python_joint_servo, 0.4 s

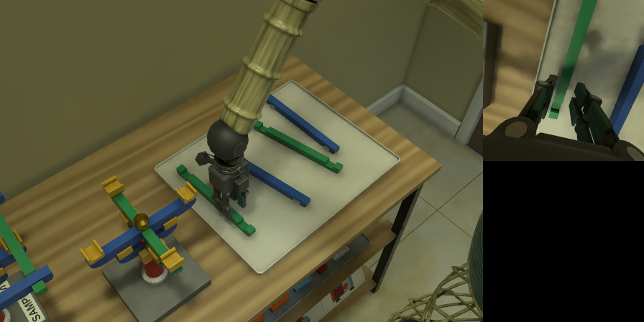R joints 118 8 28 103 -58 -33 87, 705 -49 62, -1 0 -100, -45 -89 0, 35. Torso joints 704. Base. Camera 420 650 1147, 22 -59 -78, -94 -34 0
arm.servo_j([2.055, 0.146, 0.486, 1.792, -1.015, -0.585, 1.518])
arm.gripper.move(0.035)
torso.move(0.704)
base.move(0.000, 0.000, 0.000)

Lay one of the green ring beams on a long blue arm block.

arm.servo_j([2.040, 0.126, 0.470, 1.784, -1.031, -0.560, 1.539])
